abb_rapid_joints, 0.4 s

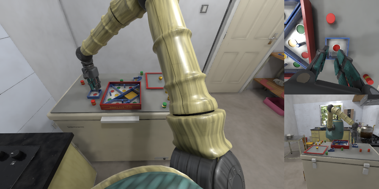R joints 139 20 20 94 -36 -54 -96, 798 -236 936, 0 0 -100, 85 53 0, 28. Torso joints 528. Base. Head -43 40. Camera 113 -58 1386, 57 -52 -64, -68 -74 0
MoveAbsJ [138.8,20.4,20.1,94.5,-35.7,-54.3,-96.3], vmax, fine, tool0;
g_MoveTo 27.9;
Set_torso [527.6];
Set_base [0.0,0.0,0.0];
Set_head [-42.5,39.9];

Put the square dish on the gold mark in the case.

MoveAbsJ [137.0,20.2,19.7,94.7,-35.9,-52.4,-95.8], vmax, fine, tool0;
